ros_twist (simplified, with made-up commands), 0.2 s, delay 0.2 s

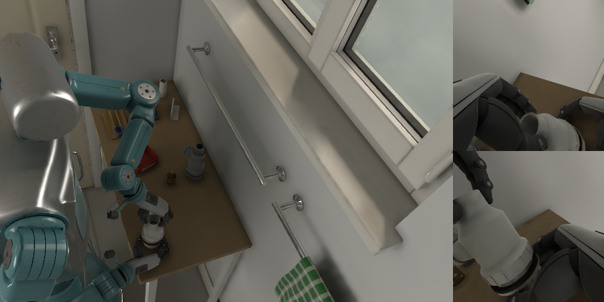R 338 -59 780, 36 88 -31, 93 -37 0, 51, tips 15 13 124, 21 79 125, 4 80 126. L 338 -57 900, 0 2 -100, -95 32 1, 31, tips 15 -22 124, 21 -67 125, 4 -69 125. Base. Camera 184 -605 1949, 34 56 -76, 93 -31 19

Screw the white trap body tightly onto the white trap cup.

right_twist: {linear: {x: 0.000, y: 0.000, z: 0.000}, angular: {x: 0.00, y: 0.00, z: 0.00}}
right_gripper: {position: 0.037}
right_thumb: {thumb_x: 0.000, thumb_y: 0.000, thumb_z: 0.000}
right_index: {index_x: 0.000, index_y: 0.000, index_z: 0.000}
right_middle: {middle_x: 0.000, middle_y: 0.000, middle_z: 0.000}
left_twist: {linear: {x: -0.002, y: 0.004, z: 0.004}, angular: {x: -0.01, y: 0.02, z: -1.97}}
left_gripper: {position: 0.016}
left_thumb: {thumb_x: 0.000, thumb_y: 0.007, thumb_z: 0.000}
left_index: {index_x: -0.002, index_y: -0.005, index_z: 0.000}
left_middle: {middle_x: 0.000, middle_y: 0.000, middle_z: 0.000}
cmd_vel: {linear: {x: 0.000, y: 0.000}, angular: {z: 0.00}}
